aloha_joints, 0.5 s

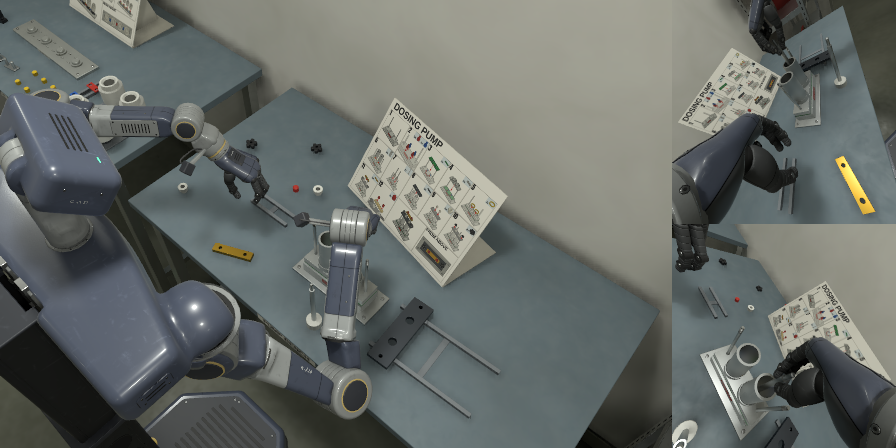R joints 43 47 -54 106 46 -90 3, 503 -154 1082, 0 0 -100, 87 50 0, 2, tips 14 37 124, 24 55 126, 6 54 125, -10 43 56, -22 42 51. L joints 60 83 -95 106 93 -51 -18, 451 145 1054, -1 0 -100, -51 86 0, 32, tips 15 -23 125, 24 -70 125, 6 -70 125, -10 -40 66, -22 -39 59. Torso joints 690. Base. Camera -69 -629 2123, 45 41 -79, 67 -74 0
[1.055, 1.451, -1.665, 1.844, 1.620, -0.890, -0.313, 0.33, 0.015, -0.023, 0.125, 0.024, -0.070, 0.125, 0.006, -0.070, 0.125, -0.010, -0.040, 0.066, -0.022, -0.039, 0.059, 0.746, 0.826, -0.940, 1.850, 0.796, -1.571, 0.056, 0.02, 0.014, 0.037, 0.124, 0.024, 0.055, 0.126, 0.006, 0.054, 0.125, -0.010, 0.043, 0.056, -0.022, 0.042, 0.051, 0.690, 0.000, 0.000, 0.000]

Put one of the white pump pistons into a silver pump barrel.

[1.029, 1.461, -1.672, 1.862, 1.595, -0.875, -0.259, 0.34, 0.015, -0.023, 0.125, 0.024, -0.070, 0.126, 0.006, -0.071, 0.125, -0.010, -0.040, 0.067, -0.022, -0.039, 0.059, 0.751, 0.813, -0.947, 1.847, 0.786, -1.560, 0.047, 0.00, 0.016, 0.043, 0.122, 0.023, 0.049, 0.124, 0.006, 0.053, 0.125, -0.011, 0.042, 0.056, -0.022, 0.042, 0.051, 0.691, 0.000, 0.000, 0.000]
